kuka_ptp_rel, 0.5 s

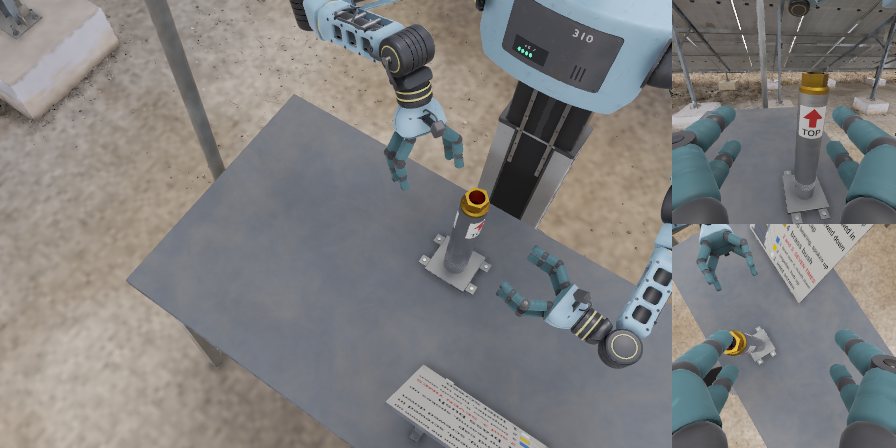R joints 67 52 -54 131 83 -84 105, 405 -77 496, 25 42 -87, 86 -51 -1, 90, tips 19 -53 131, 19 53 131, -19 53 131, -19 -53 131. L joints 7 26 -7 74 115 -98 -11, 394 152 304, -13 -99 0, -99 13 0, 85, tips 18 50 131, 19 -51 131, -19 -51 131, -19 50 131. Torso joints 942. Base. Camera 975 172 1477, -35 -29 -89, -59 81 -3

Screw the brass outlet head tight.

R: PTP_REL {A1 -23.54, A2 16.93, A3 3.83, A4 -6.46, A5 3.71, A6 38.18, A7 -25.20}
R: GRIP(89.9)
L: PTP_REL {A1 0.16, A2 -0.03, A3 -0.04, A4 -0.25, A5 -0.01, A6 -0.07, A7 -0.06}
